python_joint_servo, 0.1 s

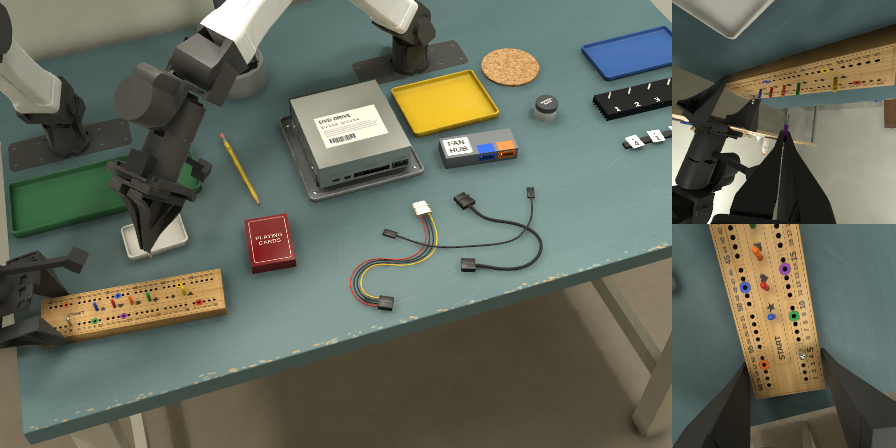R joints -20 28 97 58 76 77, 423 -343 838, 3 24 -97, 99 -12 0, 75. L joints 57 41 67 19 96 5, 404 -204 918, 52 -60 -61, 75 66 0, 3. Camera 1178 -144 1784, -63 16 -76, 30 95 -4
right.servo_j([-0.342, 0.490, 1.692, 1.015, 1.334, 1.341])
right.gripper.move(0.075)
left.servo_j([0.998, 0.718, 1.176, 0.339, 1.684, 0.088])
left.gripper.move(0.003)

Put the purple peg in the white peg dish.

right.servo_j([-0.342, 0.490, 1.674, 1.039, 1.334, 1.341])
left.servo_j([1.018, 0.671, 1.233, 0.378, 1.643, 0.064])
left.gripper.move(0.000)
